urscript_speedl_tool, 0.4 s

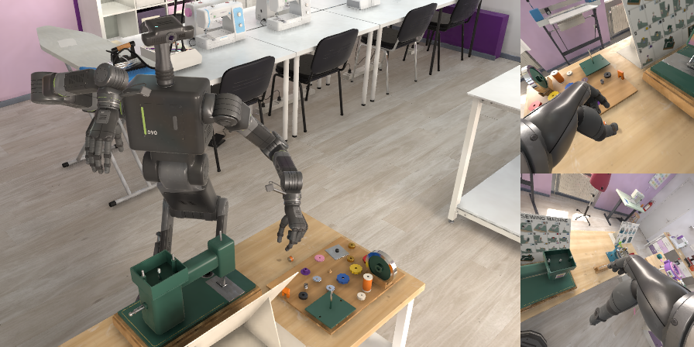R -415 745 1300, 0 100 0, -16 0 -99, 96, tips 15 -12 123, 21 106 124, 4 106 125, -13 107 122, -28 104 102. L 74 1194 1476, -36 91 -19, -51 -1 86, 22, tips 15 -20 124, 15 -71 126, 6 -44 74, -10 -41 66, -21 -39 59. Base. Camera 1280, 0 52 85, 100 1 0

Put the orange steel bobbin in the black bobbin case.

speedl(in_tool([0.000, 0.000, 0.000, 0.00, 0.00, 0.00]), a=5) # right
rq_move(0) # right
set_thumb([0.000, 0.000, 0.000]) # right
set_index([0.000, 0.000, 0.000]) # right
set_middle([0.000, 0.000, 0.000]) # right
set_ring([0.000, 0.000, 0.000]) # right
set_little([0.000, 0.000, 0.000]) # right
speedl(in_tool([-0.087, -0.012, 0.048, 0.15, 0.29, -0.25]), a=5) # left
rq_move(215) # left
set_thumb([0.000, 0.003, 0.000]) # left
set_index([0.001, 0.002, -0.001]) # left
set_middle([0.003, 0.002, 0.000]) # left
set_ring([0.000, 0.001, -0.003]) # left
set_little([0.000, 0.000, 0.001]) # left
set_base([0.000, 0.000, 0.000])
